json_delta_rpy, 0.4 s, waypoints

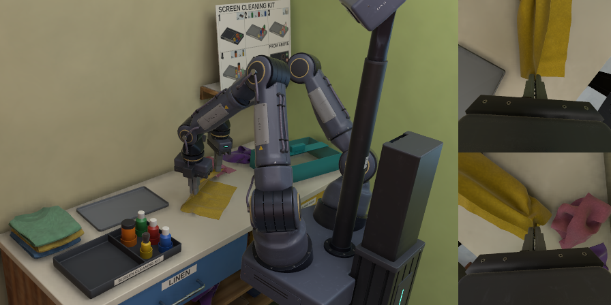R 531 -79 72, 0 0 -100, 92 -38 0, 2. L 452 107 83, 7 -16 -98, -92 -39 0, 2. Base. Camera -549 1070 854, 61 -68 -41, -72 -69 7

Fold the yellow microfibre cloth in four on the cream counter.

{"right": {"position": {"x": -32.1, "y": -9.9, "z": -25.0}, "rotation": {"roll": 0.0, "pitch": 0.1, "yaw": 2.9}, "grip": 0.00}, "left": {"position": {"x": -35.7, "y": -13.3, "z": -35.0}, "rotation": {"roll": -0.1, "pitch": 0.0, "yaw": 0.2}, "grip": 0.00}, "base": {"forward": -0.2, "left": 0.0, "turn_left": 0.0}}
